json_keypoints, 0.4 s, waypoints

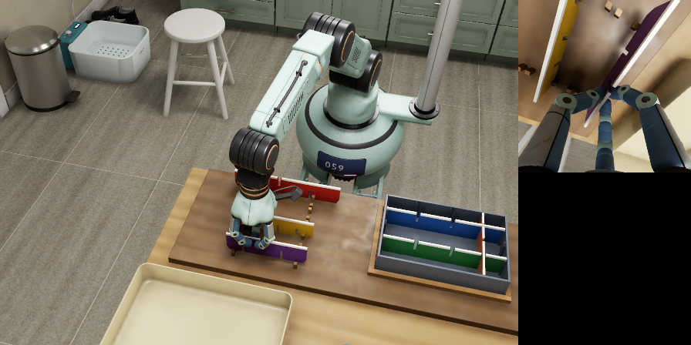R 583 -121 77, 0 0 -100, 100 1 0, 6, tips 0 -8 146, 11 7 147, -10 7 147. Base. Camera 1412 103 1085, -70 -18 -69, -26 97 1
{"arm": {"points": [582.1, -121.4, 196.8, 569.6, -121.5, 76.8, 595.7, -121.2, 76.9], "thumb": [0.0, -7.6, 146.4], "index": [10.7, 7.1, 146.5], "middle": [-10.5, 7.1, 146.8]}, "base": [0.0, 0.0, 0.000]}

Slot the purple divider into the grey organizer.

{"arm": {"points": [569.6, -88.8, 256.8, 559.4, -90.1, 136.8, 579.4, -89.8, 136.8], "thumb": [0.0, 5.4, 139.4], "index": [3.9, -3.8, 141.0], "middle": [-3.9, -3.8, 141.3]}, "base": [0.1, -0.1, 0.000]}
